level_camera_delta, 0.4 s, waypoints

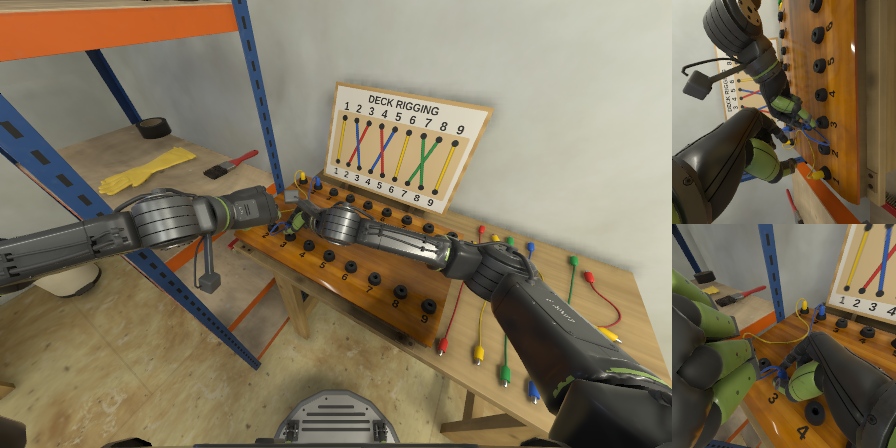R -127 434 409, -68 73 7, 7 -3 100, 2, tips 16 35 124, 16 58 125, 7 45 63, -10 44 56, -22 42 50. L -170 359 373, -24 68 69, -94 1 -33, 15, tips 15 -26 124, 15 -68 126, 6 -43 74, -10 -40 66, -21 -39 59. Base. Head 0 46. Camera 526, 0 72 70, 100 0 0

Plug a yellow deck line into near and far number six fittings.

R502507498500503499498t502529487i506473486m500500500r500500500l501499501 L500500500500500500499t500500500i500500500m500500500r500500500l500500500 B500500500
